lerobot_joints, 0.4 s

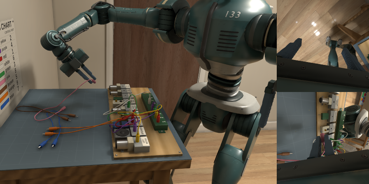R joints 97 70 -114 87 -55 102 -54, 336 -376 128, -57 36 -74, -72 22 66, 10. L joints 99 74 -86 117 -82 100 -137, 379 334 227, 0 0 -100, 0 -100 0, 110. Torso joints 389. Base. Camera 862 368 444, -68 -63 -37, -69 72 5
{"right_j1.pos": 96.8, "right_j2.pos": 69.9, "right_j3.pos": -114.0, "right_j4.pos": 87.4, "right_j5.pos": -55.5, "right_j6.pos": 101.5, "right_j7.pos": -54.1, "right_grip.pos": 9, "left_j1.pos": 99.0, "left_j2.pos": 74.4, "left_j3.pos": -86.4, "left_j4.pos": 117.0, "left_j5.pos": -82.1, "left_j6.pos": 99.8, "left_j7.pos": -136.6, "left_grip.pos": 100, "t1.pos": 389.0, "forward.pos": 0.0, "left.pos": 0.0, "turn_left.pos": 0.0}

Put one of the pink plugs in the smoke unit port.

{"right_j1.pos": 90.8, "right_j2.pos": 79.3, "right_j3.pos": -108.5, "right_j4.pos": 98.6, "right_j5.pos": -50.8, "right_j6.pos": 94.6, "right_j7.pos": -91.6, "right_grip.pos": 0, "left_j1.pos": 99.0, "left_j2.pos": 74.4, "left_j3.pos": -86.4, "left_j4.pos": 117.0, "left_j5.pos": -82.2, "left_j6.pos": 99.8, "left_j7.pos": -136.6, "left_grip.pos": 100, "t1.pos": 389.1, "forward.pos": 0.0, "left.pos": 0.0, "turn_left.pos": 0.0}
